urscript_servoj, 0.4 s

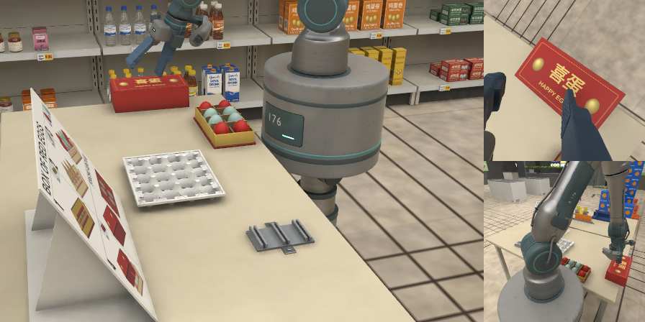R joints 55 26 135 -37 -3 -103, 304 -376 104, 23 -28 -93, -97 5 -26, 88. Torso joints 222. Base. Camera 1293 1113 673, -60 -67 -43, -75 66 2
servoj([0.9565, 0.4474, 2.3569, -0.6458, -0.0473, -1.7911])
rq_move(7)
set_torso([0.222])
set_base([0.000, 0.000, 0.0000])

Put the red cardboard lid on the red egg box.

servoj([1.0241, 0.4600, 2.3646, -0.9156, -0.1671, -1.5978])
set_base([0.000, 0.000, -0.0001])
